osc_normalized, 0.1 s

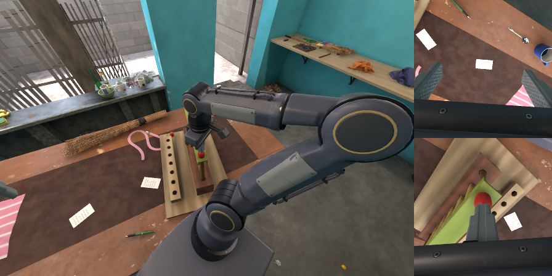R 257 -295 369, 0 0 -100, -18 98 0, 0. L 406 185 517, 0 0 -100, 0 100 0, 110. Base. Head -49 50. Camera 22 -59 830, 42 -48 -77, -76 -66 0

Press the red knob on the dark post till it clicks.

[0.001, 0.003, -0.010, 0.000, 0.000, 0.000, 1.00, 0.000, 0.000, 0.000, 0.000, 0.000, 0.000, -1.00, 0.000, 0.000, 0.000, 0.000, 0.000]
